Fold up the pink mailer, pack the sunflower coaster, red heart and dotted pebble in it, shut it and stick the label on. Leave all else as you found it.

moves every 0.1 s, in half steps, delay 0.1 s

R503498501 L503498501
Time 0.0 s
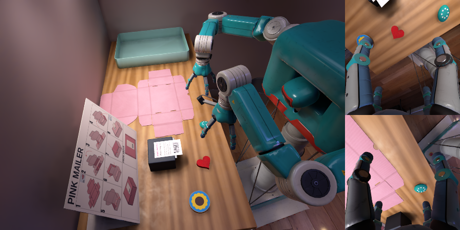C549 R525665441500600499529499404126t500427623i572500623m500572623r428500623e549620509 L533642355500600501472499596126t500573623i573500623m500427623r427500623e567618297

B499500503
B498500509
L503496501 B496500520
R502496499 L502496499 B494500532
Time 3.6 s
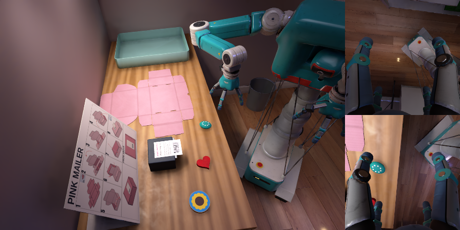C549 R555665427501600500583499444126t500427623i572500623m500572623r428500623e531620495 L615643365500600501418499557126t500573623i573500623m500427623r427500623e677619341

B431514473
R500498500 B435510476
B441508478
B448506481
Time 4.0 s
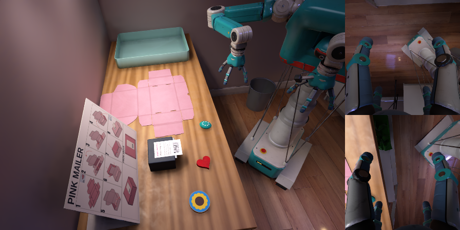C549 R570665464501600500574499433126t500427623i572500623m500572623r428500623e556620534 L622642394500600500426499568126t500573623i573500623m500427623r427500623e680618362

B455504487
B464503492
B475502498
B487501505
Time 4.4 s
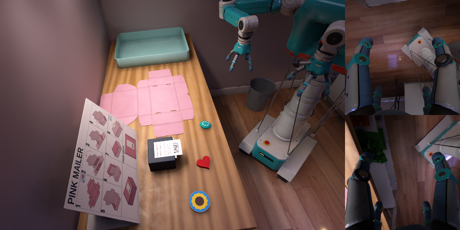C549 R581665482501600499570499429126t500427623i572500623m500572623r428500623e571620553 L628642410500600500431499572126t500573623i573500623m500427623r427500623e684618373

B497501505
R498498496 B507501495
B515501479
R501498502 B523500459
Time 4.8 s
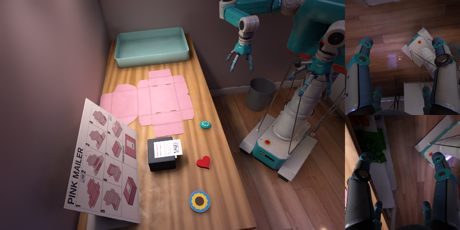C549 R579665480501600500570499428126t500427623i572500623m500572623r428500623e569620551 L625642407500600501431499573126t500573623i573500623m500427623r427500623e683618372

L498498501 B530499440
R499500503 B537497429
B543495422
R499498503 L498498501 B547493418
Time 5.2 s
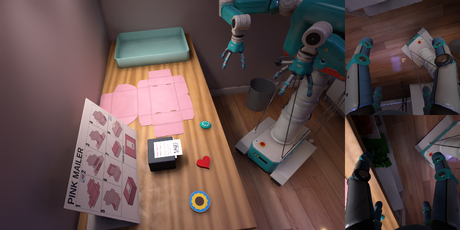C549 R569665492501600500555499416126t500427623i572500623m500572623r428500623e572620561 L600642411500600501446499584126t500573623i573500623m500427623r427500623e654618366

R498498501 B550490420
B553487427
B554486438
B552485446
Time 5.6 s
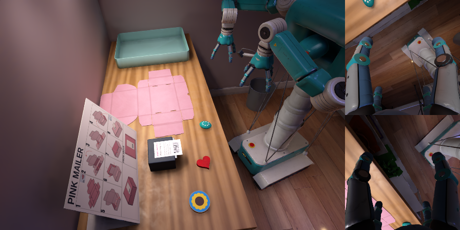C549 R560665508501600499533499406126t500427623i572500623m500572623r428500623e582620577 L572642423500600501468499595126t500573623i573500623m500427623r427500623e608618367

B549483451
B544481457
B538480463
R502496499 B532478472
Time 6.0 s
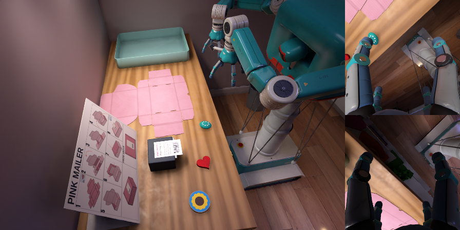C549 R552665522500600499514499401126t500427623i572500623m500572623r428500623e587620585 L546642436500600501488499599126t500573623i573500623m500427623r427500623e570618373

L502498499 B524476483
B517475494
R504496500 B510474505
hold
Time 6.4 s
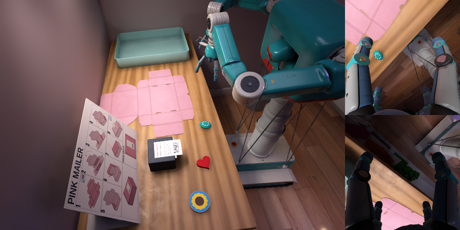C549 R548666527501600499507499400126t500427623i572500623m500572623r428500623e589620587 L536643442500600501495499600126t500573623i573500623m500427623r427500623e555618378

L504496498
hold
hold
hold
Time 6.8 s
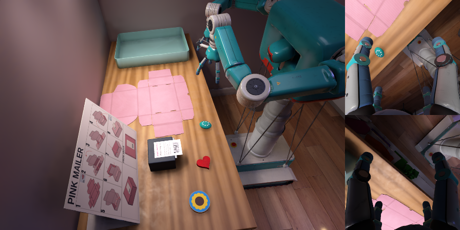C549 R546665525501600499509499400126t500427623i572500623m500572623r428500623e584620586 L537642439500600501492499600126t500573623i573500623m500427623r427500623e558618375

hold
hold
hold
hold
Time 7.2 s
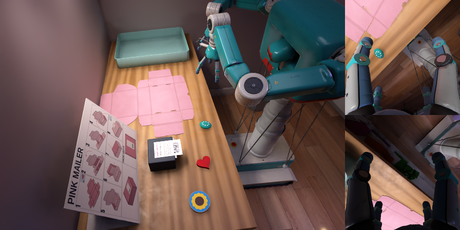C549 R547665525500600499508499400126t500427623i572500623m500572623r428500623e586620586 L537642440500600501493499600126t500573623i573500623m500427623r427500623e557618376

B500500500
B506500501
B518500504
B526500510
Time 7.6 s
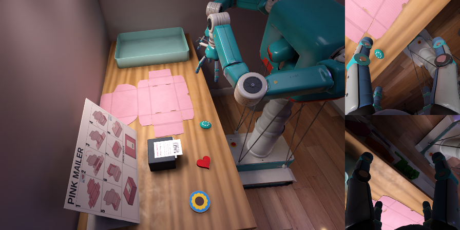C549 R546665527500600499507499400126t500427623i572500623m500572623r428500623e584620587 L535642441500600501495499600126t500573623i573500623m500427623r427500623e553618377

B525501517
B514501516
hold
hold
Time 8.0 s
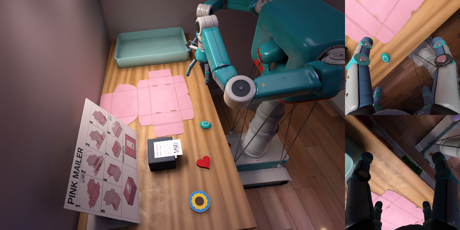C549 R536665523501600499510499400126t500427623i572500623m500572623r428500623e573620585 L527642438500600501491499600126t500573623i573500623m500427623r427500623e549618374

hold
hold
hold
hold
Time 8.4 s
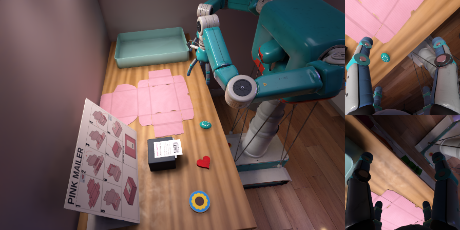C549 R536665524501600499510499400126t500427623i572500623m500572623r428500623e573620585 L527643438500600501491499600126t500573623i573500623m500427623r427500623e549618374

hold
hold
hold
L448494534524508533500t500497500i497500500m500503500r503500500e499482480 B500500500
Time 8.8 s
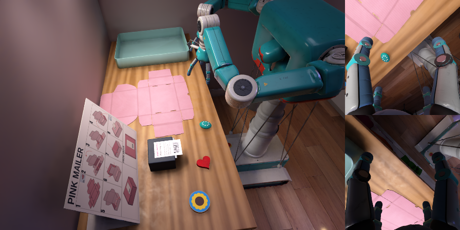C549 R536665524501600499510499400126t500427623i572500623m500572623r428500623e573620585 L527642438500600501491499600126t500573623i573500623m500427623r427500623e549618374

L393488567547520568500t500488500i488500500m500512500r512500500e502500474
L371466572550528587500t500488500i488500500m500512500r512500500
L379440566541532591500t500490500i489500500m500511500r511500500
L397414554531536599500t500493500i496500500m500504500r504500500
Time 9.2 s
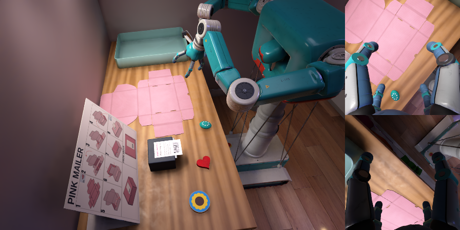C549 R536665524500600499510499400126t500427623i572500623m500572623r428500623e573620585 L501636453451580536519470593107t500560623i560500623m500440623r440500623e549620370

L417398544521538604500t500495500i496500500m500504500r504500500
L443386534512538604500i496500500m500504500r504500500e508510471
L473384530503538605500t500498501i485500500m500515500r515500500e508506471
L503390528497538606500t500502500i498500500m500502500r502500500e508510473
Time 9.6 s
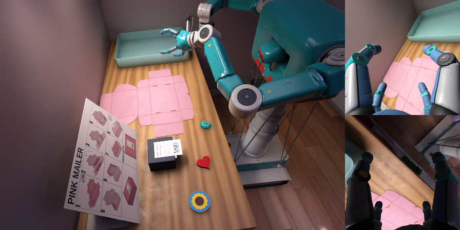C549 R536665524500600499510499400126t500427623i572500623m500572623r428500623e573620585 L487611461424525560560493580095t500555624i554500624m500446624r446500624e551622364

L527402526489536605500t500495500i491500500m500509500r509500500e509514477
L552420527483536601500t500499499i505500499m500495499r495500499
L573436527481538598500
L596460529488546581500
